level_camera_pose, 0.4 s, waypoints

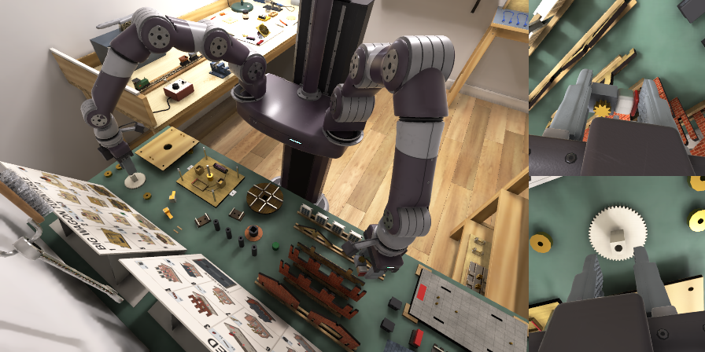R -460 671 589, -1 100 0, -75 0 66, 33. L 268 647 248, 0 100 0, 2 0 -100, 47. Base. Camera 1508, 1 77 64, 100 -1 0
R385668397499600500425500566033 L567662312500600500502500400047 B500500500

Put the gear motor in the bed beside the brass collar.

L546662338499600501456501410036
